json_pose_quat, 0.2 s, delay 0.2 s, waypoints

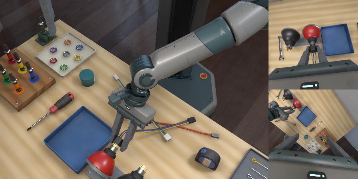R 569 -464 414, 0 0 -100, 0 -100 0, 128. L 714 -228 101, 36 -26 -90, -59 -81 0, 31. Camera 1090 -151 910, -58 -5 -81, -7 100 0
{"right": {"position": [0.569, -0.464, 0.414], "rotation": [0.001, -1.000, 0.001, 0.001], "gripper": 0.128}, "left": {"position": [0.714, -0.228, 0.101], "rotation": [0.070, 0.927, -0.300, 0.215], "gripper": 0.031}}

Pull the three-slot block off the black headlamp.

{"right": {"rotation": [0.000, -1.000, 0.000, 0.000]}, "left": {"position": [0.719, -0.232, 0.098], "rotation": [0.072, 0.927, -0.300, 0.213], "gripper": 0.000}}
